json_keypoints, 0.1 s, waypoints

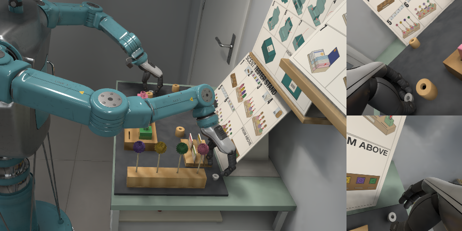R 695 -280 62, 0 0 -100, 64 -77 0, 39, tips 15 20 124, 24 74 125, 6 74 125. L 532 246 27, 0 0 -100, -100 0 0, 14, tips 15 -29 125, 24 -58 126, 6 -58 126. Base. Camera 375 -1062 715, 17 84 -52, 98 -12 13
{"right": {"points": [694.8, -280.1, 181.7, 676.0, -257.6, 61.7, 713.9, -302.9, 61.7], "thumb": [15.2, 19.9, 124.0], "index": [24.0, 74.2, 125.2], "middle": [6.5, 73.8, 125.1]}, "left": {"points": [531.8, 245.6, 147.1, 514.6, 245.8, 27.1, 548.8, 245.9, 27.1], "thumb": [14.9, -28.6, 124.9], "index": [24.2, -58.2, 125.7], "middle": [6.1, -57.6, 126.2]}, "base": [0.0, 0.0, 0.000]}

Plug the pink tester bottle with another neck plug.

{"right": {"points": [694.9, -280.3, 181.8, 675.7, -257.7, 61.8, 714.2, -303.0, 61.8], "thumb": [15.4, 20.2, 124.0], "index": [24.1, 74.9, 125.2], "middle": [6.5, 73.8, 125.0]}, "left": {"points": [531.2, 245.6, 157.0, 521.7, 245.9, 37.0, 541.7, 245.8, 37.1], "thumb": [15.4, -33.1, 123.8], "index": [23.3, -58.9, 124.7], "middle": [6.0, -58.2, 124.9]}}
